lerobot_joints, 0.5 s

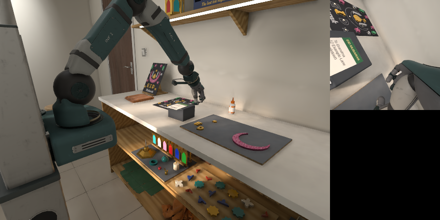R joints 1 33 105 3 -20, 661 -6 102, 7 -21 -98, 96 26 1, 24, tips 16 19 106, 17 74 108, 6 43 74. Torso joints 615. Base. Camera -72 -582 379, 61 73 -32, 76 -65 -2
{"j1.pos": 0.8, "j2.pos": 32.7, "j3.pos": 104.8, "j4.pos": 3.1, "j5.pos": -20.3, "grip.pos": 25, "thumb_x.pos": 16.3, "thumb_y.pos": 19.4, "thumb_z.pos": 106.5, "index_x.pos": 16.7, "index_y.pos": 74.5, "index_z.pos": 108.0, "middle_x.pos": 6.3, "middle_y.pos": 43.2, "middle_z.pos": 73.9, "t1.pos": 614.9, "forward.pos": 0.0, "left.pos": 0.0, "turn_left.pos": 0.0}

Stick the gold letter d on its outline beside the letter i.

{"j1.pos": 8.1, "j2.pos": 32.1, "j3.pos": 119.8, "j4.pos": -10.9, "j5.pos": -20.7, "grip.pos": 26, "thumb_x.pos": 16.2, "thumb_y.pos": 19.2, "thumb_z.pos": 106.4, "index_x.pos": 16.7, "index_y.pos": 74.6, "index_z.pos": 107.9, "middle_x.pos": 6.3, "middle_y.pos": 43.2, "middle_z.pos": 74.0, "t1.pos": 614.9, "forward.pos": 0.1, "left.pos": 0.0, "turn_left.pos": 0.0}
